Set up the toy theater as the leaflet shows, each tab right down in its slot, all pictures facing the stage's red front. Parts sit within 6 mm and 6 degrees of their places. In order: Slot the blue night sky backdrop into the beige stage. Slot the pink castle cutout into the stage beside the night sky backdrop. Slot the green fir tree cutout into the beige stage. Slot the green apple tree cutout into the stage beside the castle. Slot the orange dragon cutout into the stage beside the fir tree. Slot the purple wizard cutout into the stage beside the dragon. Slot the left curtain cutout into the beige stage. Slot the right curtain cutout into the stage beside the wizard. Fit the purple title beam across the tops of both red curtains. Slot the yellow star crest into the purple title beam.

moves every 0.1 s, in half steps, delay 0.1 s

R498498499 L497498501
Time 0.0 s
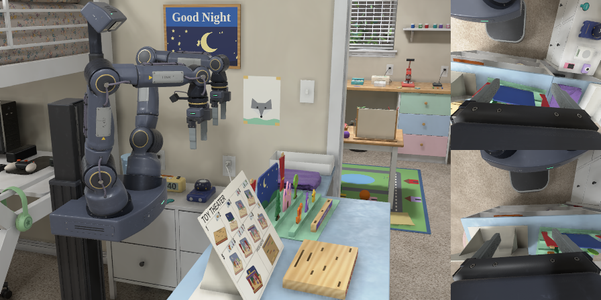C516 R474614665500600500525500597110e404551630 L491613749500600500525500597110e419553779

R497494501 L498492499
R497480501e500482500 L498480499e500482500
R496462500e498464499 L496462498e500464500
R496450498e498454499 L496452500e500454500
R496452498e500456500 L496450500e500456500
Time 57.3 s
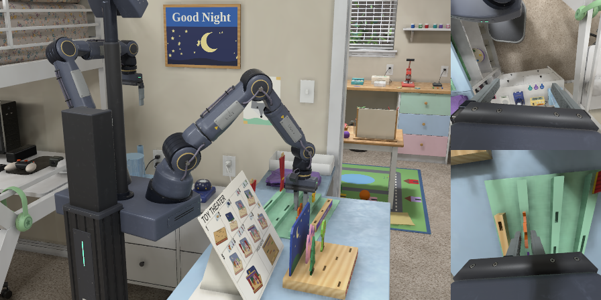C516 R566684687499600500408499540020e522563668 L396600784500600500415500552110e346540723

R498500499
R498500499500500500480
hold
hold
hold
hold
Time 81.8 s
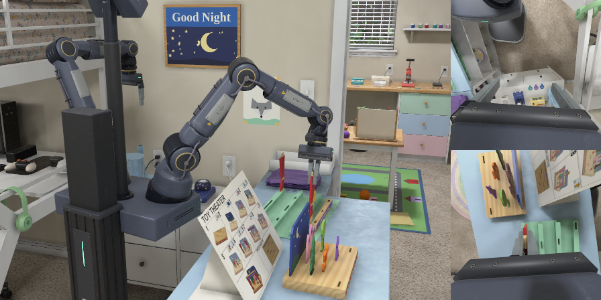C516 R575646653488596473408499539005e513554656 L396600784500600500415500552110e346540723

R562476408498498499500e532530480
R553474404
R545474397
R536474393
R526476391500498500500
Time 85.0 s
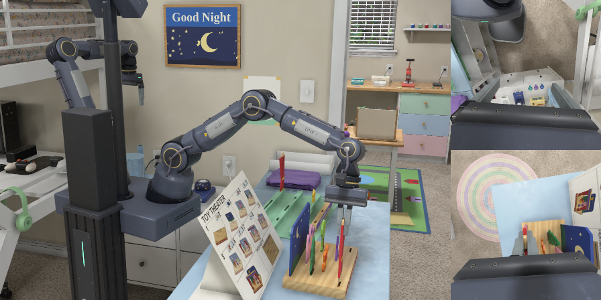C516 R577653569489595472407500537005e522573628 L396600784500600500415500552110e346540723

R496510503
R497510501
R498510499
R498510499
R497510501
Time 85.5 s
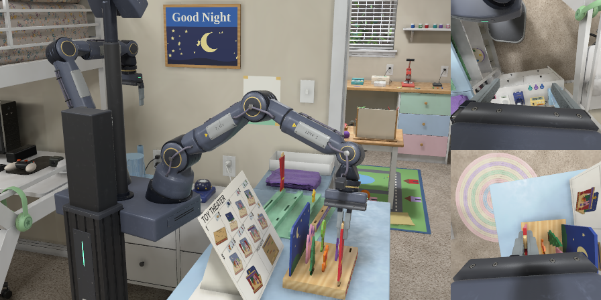C516 R577656570489595472407500537005e522574627 L396600784500600500415500552110e346540723

R497510501
R497510501
R497508501
R497508501
R498510499
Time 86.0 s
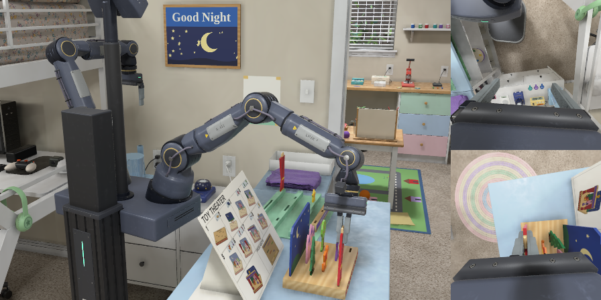C516 R577660570489595472407500537005e523575627 L396600784500600500415500552110e346540723

R498510499
hold
R497502501
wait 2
R498498499
hold
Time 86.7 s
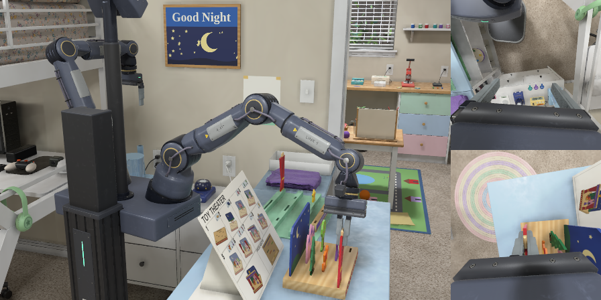C516 R577661569489595472407500537005e523575627 L396600784500600500415500552110e346540723

hold
hold
R497498501500500500510
R497498501500500500508
hold
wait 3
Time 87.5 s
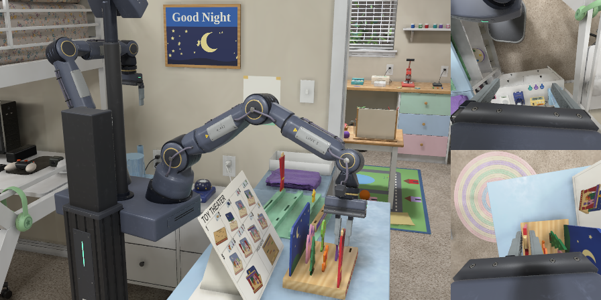C516 R577661569489595472407500537013e523576627 L396600784500600500415500552110e346540723

R498490499
R497470501
R498446504
R498428513
R496426531
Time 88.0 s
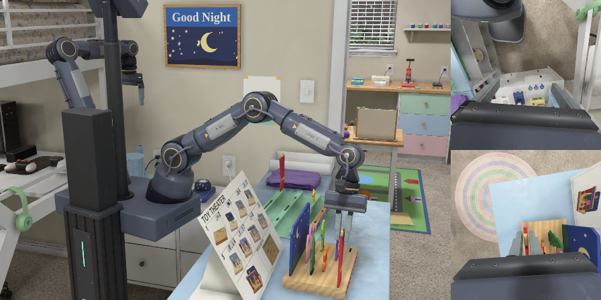C516 R577654570489595472407500537013e521572628 L396600784500600500415500552110e346540723

R495432562
R494446590
R495462607
R494474613
R493480615503500499500
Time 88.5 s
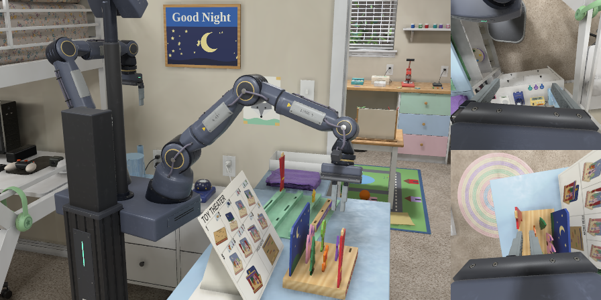C516 R576641587489595472407500536013e516561637 L396600784500600500415500552110e346540723

R491484616505500498500
R492488614505502498500
R493492616507502499503
R492492614507500499500
R491492616508500497500
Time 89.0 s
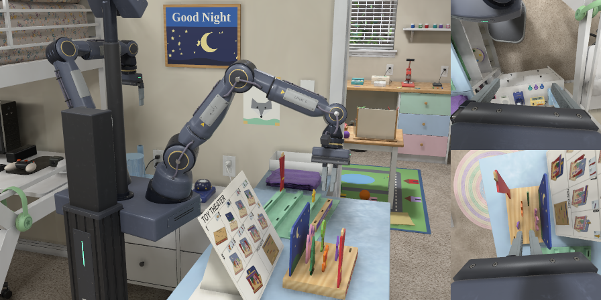C516 R575637620491597476407500537013e508551646 L396600784500600500415500552110e346540723

R492492614508502497500
R491494616508502497500
R491492616508500497500
R489492615510500498500
R488492616511502496503
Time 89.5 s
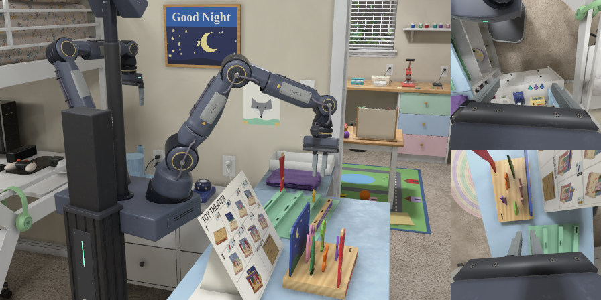C516 R573636650493598482407500538016e505549651 L396600784500600500415500552110e346540723

R487492614509502495500
R486490616509500495500
R487492614510500498500
R487492614510502498500
R486492611508502497500
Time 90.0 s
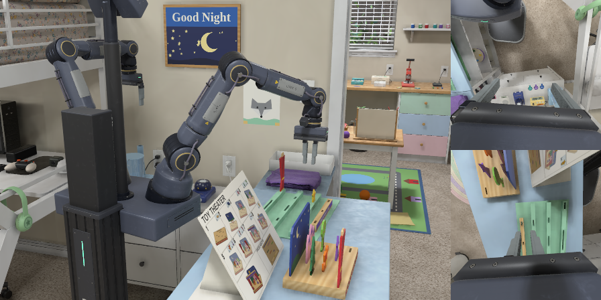C516 R570634677496599489408500538019e505548655 L396600784500600500415500552110e346540723

R485492613508500497500
R485492615508500497500
R484496612508502497500
R485496615506500496500
R485496615506500496500
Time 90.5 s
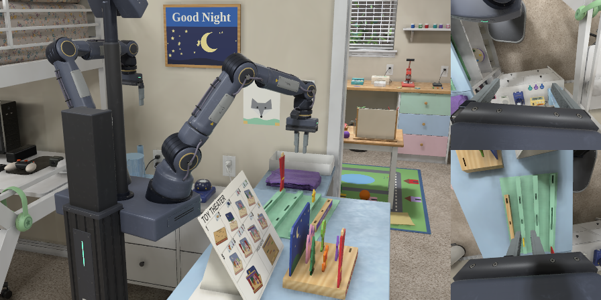C516 R566633710498600497408500540019e509552666 L396600784500600500415500552110e346540723

R484498612
R481500613505500498500e523528558
R482504611e521534561
R483506609
R482512611
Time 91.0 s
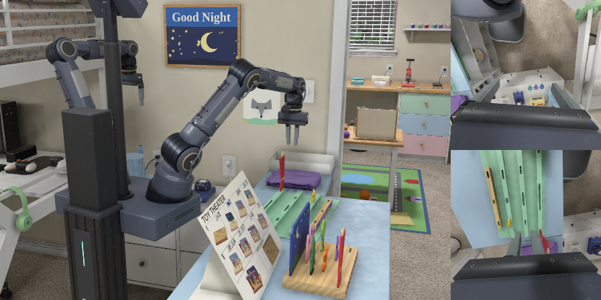C516 R562633739500600499408500540019e514559682 L396600784500600500415500552110e346540723

R482520611
R483530603
R486544584
R488550561
R492544534
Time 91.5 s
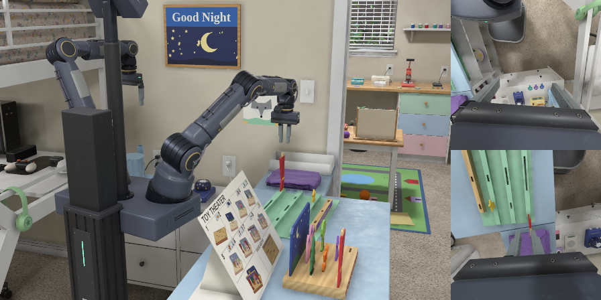C516 R558641765500600499408500539019e516573701 L396600784500600500415500552110e346540723

R497530510
R500518500
R501510498
R499504497
R499502497
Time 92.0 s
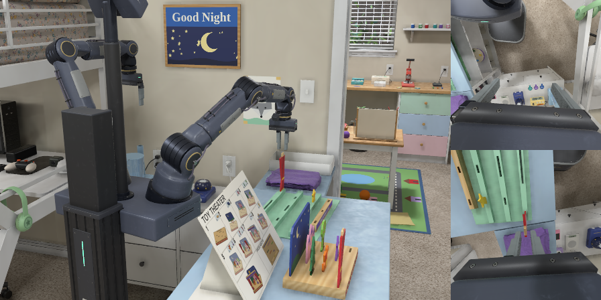C516 R558647768500600500408500540019e516575703 L395600784500600500415500552110e346540723

hold
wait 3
R499498497
R498498495
hold
hold
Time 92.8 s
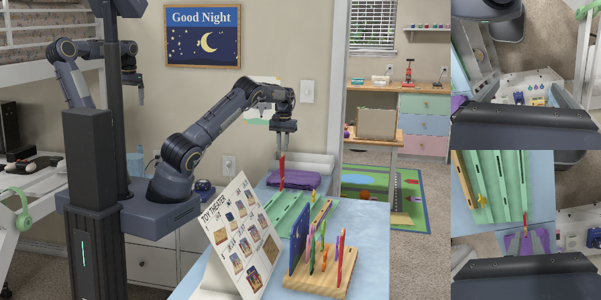C516 R558648768500600500408500539019e517575703 L395600784500600500415500552110e346540723

hold
R501520498
R499542497
R499558497
R498556499
R499548497
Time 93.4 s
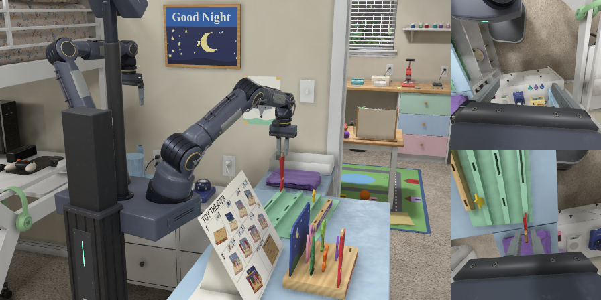C516 R558657768500600500408500540019e518578704 L396600784500600500415500552110e346540723

R499530497
R499516497
R498508499
hold
hold
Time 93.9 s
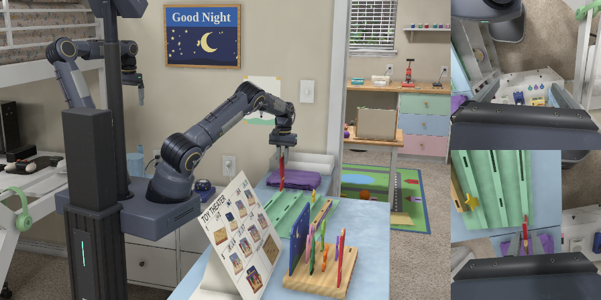C516 R558663768500600500408500539019e519579704 L395600784500600500415500552110e346540723

R498498499500500500481
hold
hold
R499498497
hold
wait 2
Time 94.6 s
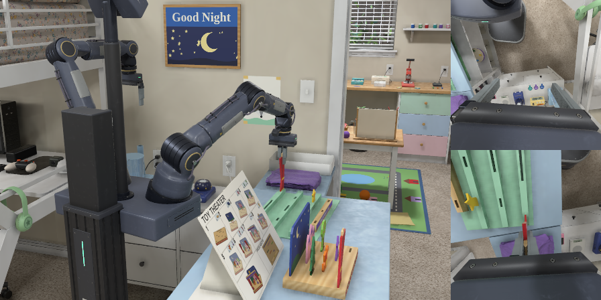C516 R558663768500600500408500539005e519579704 L395600784500600500415500552110e346540723

hold
R499476497
R500452496
R506432478
R511430454
R520440427
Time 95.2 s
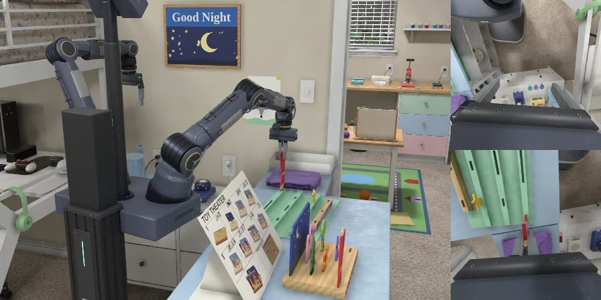C516 R559653765500600500408500539005e518573700 L395600784500600500415500552110e346540723

R526452406
R528466396
R528474391
R527482393
R528484391
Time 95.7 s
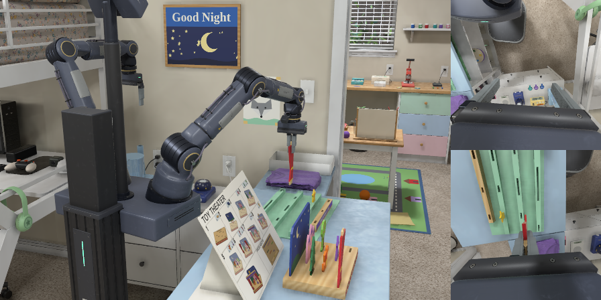C516 R566644740500600500408500539005e517562681 L396600784500600500415500552110e346540723

R526486391
R527488389
R527490389500498500500
R527490389
R527490389
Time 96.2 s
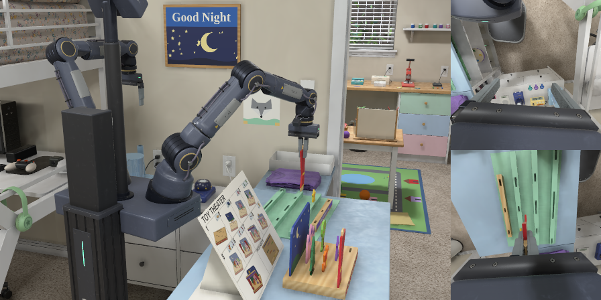C516 R573641712500600500408500539005e514556665 L396600784500600500415500552110e346540723

R525490392
R525490388498498499500
R524490391
R524490390
R524490390
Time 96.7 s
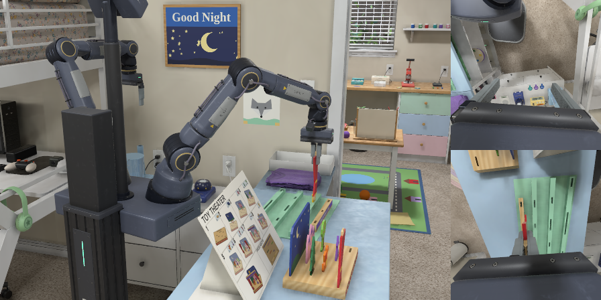C516 R580639684500600500407500538005e512554655 L396600784500600500415500552110e346540723

R525494388
R524496390500498500500
R525498392e513514469
R527502389
R528508391
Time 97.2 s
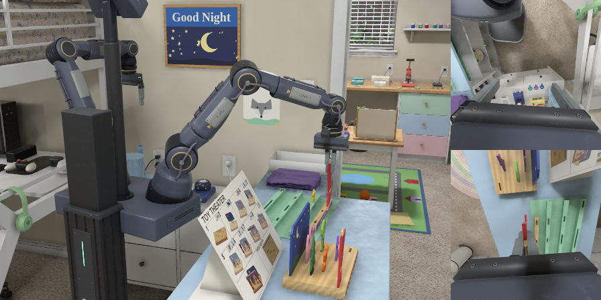C516 R587638658500600500407500537005e513555649 L396600784500600500415500552110e346540723

R527512389
R527520393
R526528399
R523540416
R518548435498500499500
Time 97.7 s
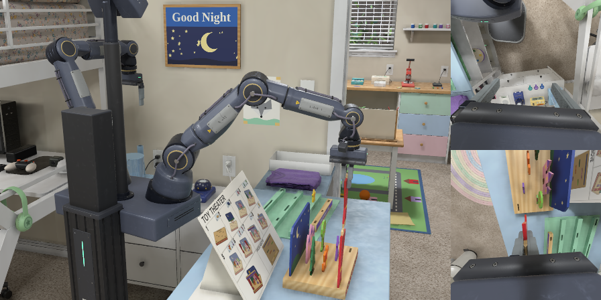C516 R595644629500600500407500537005e522566640 L396600784500600500415500552110e346540723

R509544462
R503532484
R498518495
R496510498
R498504499
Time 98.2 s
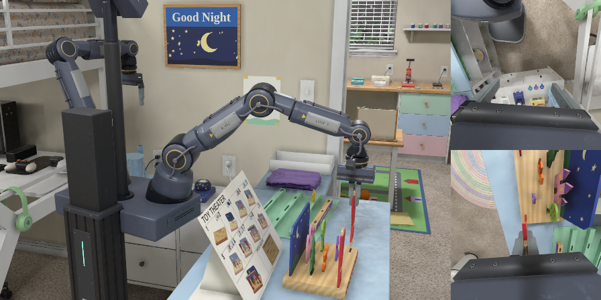C516 R598653622500600499407500537005e525571638 L396600784500600500415500552110e346540723

R497502501
hold
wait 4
R497496501
hold
hold
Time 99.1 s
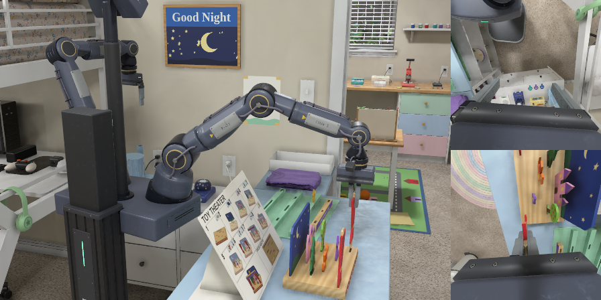C516 R598653622500600499407500537005e525571638 L396600784500600500415500552110e346540723

hold
R496500500
R496504500
R497508501
R497510501
R497510501
R497510501
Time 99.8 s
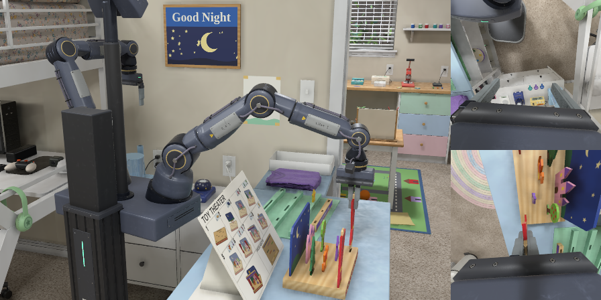C516 R598655622500600499407500537005e525571638 L396600784500600500415500552110e346540723

R498510499
R496510498
R496508498
R496510500
R497510501
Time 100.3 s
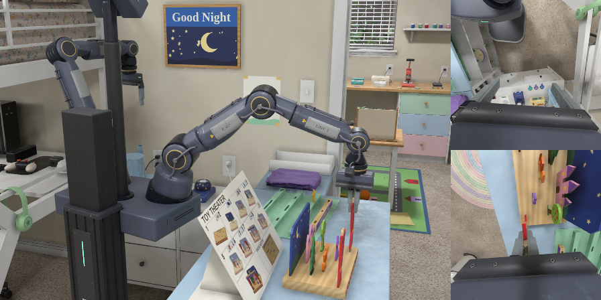C516 R597659622500600499407500537005e526572638 L396600784500600500415500552110e346540723

R498510499
R498508499
R498510499
R497506501
hold
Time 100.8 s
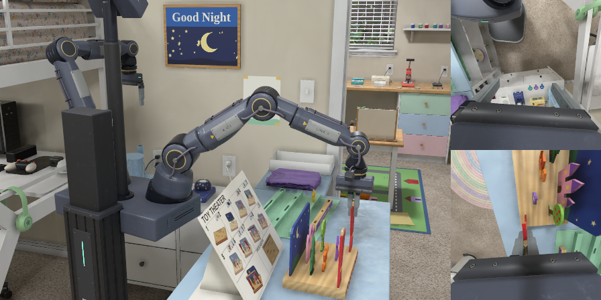C516 R598662622500600499407500537005e527573638 L396600784500600500415500552110e346540723

hold
R497502501502500501510
R497502501502500501508
hold
hold
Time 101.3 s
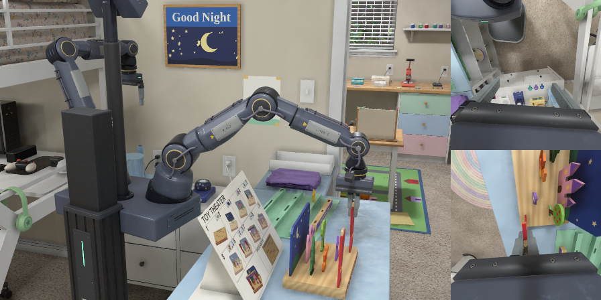C516 R597662622500600500407500537015e527574638 L396600784500600500415500552110e346540723

hold
R496480498
R496458498
R498436504
R498428514
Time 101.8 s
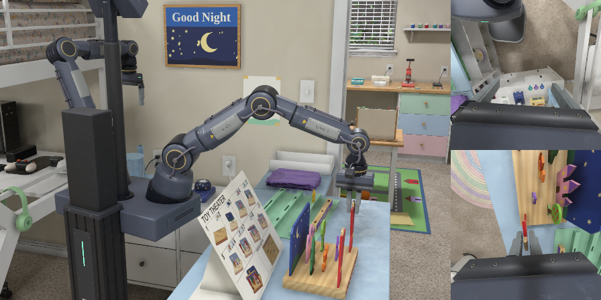C516 R598655622500600500407500537013e525571638 L396600784500600500415500552110e346540723

R496434540
R495446571500500500506
R493472597
R490494608500500500513
R489516610500502500500
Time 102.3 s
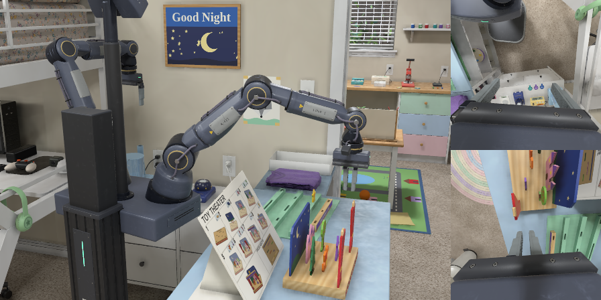C516 R596645641500600500407500537023e522564645 L396600784500600500415500552110e346540723

R489530606500502500508
R488544603500502500500
R487552600
R487556600501502498500
R489556597
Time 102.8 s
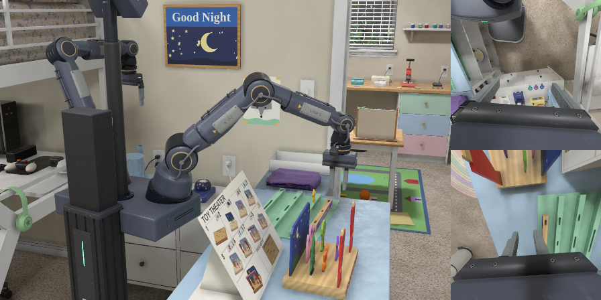C516 R594655666500600499408500538031e523565653 L396600784500600500415500552110e346540723

R487558596502502501500
R487558596502502501503
R487562596
R490562590
R491566578
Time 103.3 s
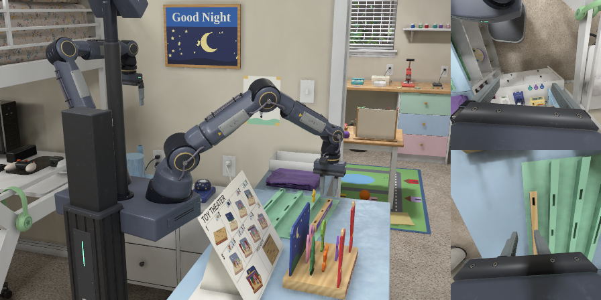C516 R591673693499600500408500540034e530573667 L396600784500600500415500552110e346540723

R491568565
R495560542
R497544521
R497526505
R497514501
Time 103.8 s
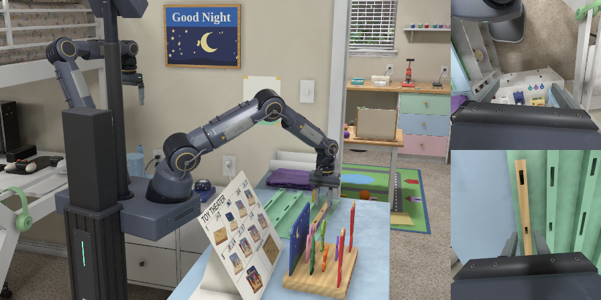C516 R590686703500600500408500540034e533581674 L396600784500600500415500552110e346540723

R498506499
R498502499
R498500499
hold
hold
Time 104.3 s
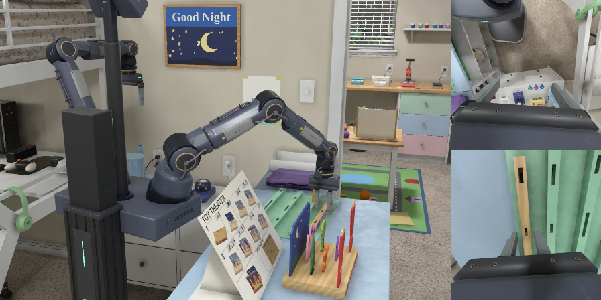C516 R590688703500600500408500540034e534583674 L396600784500600500415500552110e346540723

R498500499
R498518499
R498536499
R496542498
R498532499
R498520499
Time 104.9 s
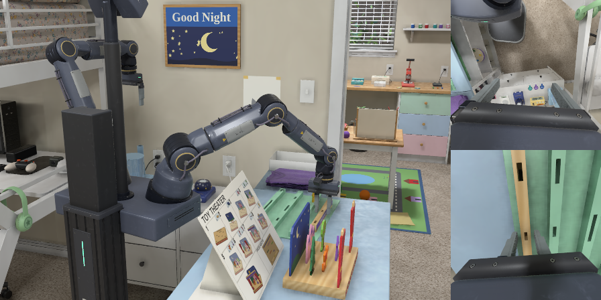C516 R590694703500600500408500540034e536587675 L396600784500600500415500552110e346540723

R498508499
R498502499
hold
R498498499500500500466
R498498499
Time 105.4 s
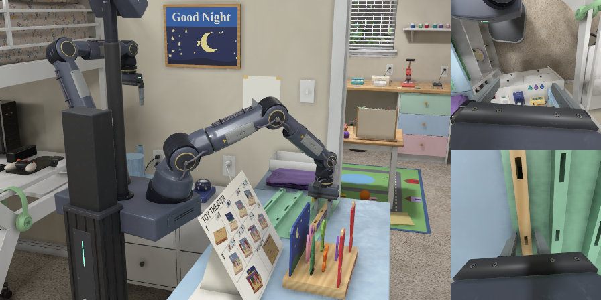C516 R590697703500600500408500540034e536589675 L396600784500600500415500552110e346540723

hold
hold
hold
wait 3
R498476495
R498452486
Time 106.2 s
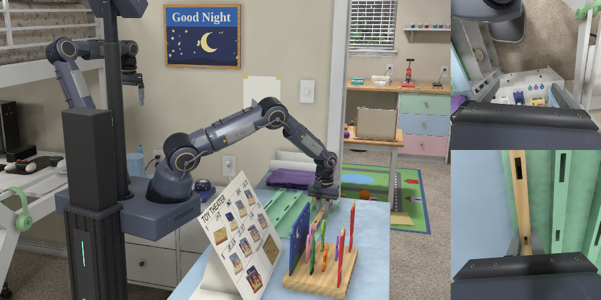C516 R590697703500600500408500540020e536589675 L396600784500600500415500552110e346540723

R499428466
R497418445e480444455
R497418428e475444446
R497424419
R498428412
